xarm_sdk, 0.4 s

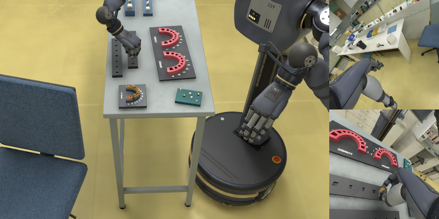R 400 -416 48, 0 0 -100, -55 84 0, 1, tips 15 35 124, 16 59 125, 7 44 64, -10 41 57, -22 41 52. L 534 298 334, 0 0 -100, -100 0 0, 96, tips 15 12 123, 21 -106 124, 4 -106 125, -13 -107 122, -28 -104 102. Base. Camera 1223 611 1178, -47 -46 -75, -73 69 3
right.set_servo_cartesian([400.1, -415.7, 48.1, -179.9, -0.1, -146.7])
right.set_gripper_position(12)
right.move_thumb(15.2, 35.1, 123.8)
right.move_index(15.7, 58.7, 125.2)
right.move_middle(6.8, 44.2, 64.0)
right.move_ring(-9.6, 41.2, 57.5)
right.move_little(-21.5, 40.6, 52.4)
left.set_servo_cartesian([533.7, 297.6, 334.0, 179.9, 0.0, -90.0])
left.set_gripper_position(850)
left.move_thumb(15.0, 12.0, 123.1)
left.move_index(21.1, -105.7, 124.2)
left.move_middle(4.0, -106.2, 125.3)
left.move_ring(-12.6, -106.9, 121.5)
left.move_little(-28.2, -104.4, 102.2)
base.move(0.0, 0.0, 0.0)

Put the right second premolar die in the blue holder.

right.set_servo_cartesian([410.1, -403.7, 82.9, -179.9, -0.2, -156.0])
right.set_gripper_position(5)
right.move_thumb(16.1, 39.7, 122.0)
right.move_index(16.7, 53.8, 123.1)
right.move_middle(6.8, 45.2, 62.9)
right.move_ring(-10.6, 42.2, 56.5)
right.move_little(-21.6, 41.9, 50.8)
left.set_servo_cartesian([533.6, 297.8, 334.0, 180.0, 0.0, -90.0])
base.move(0.1, -0.1, 0.0)
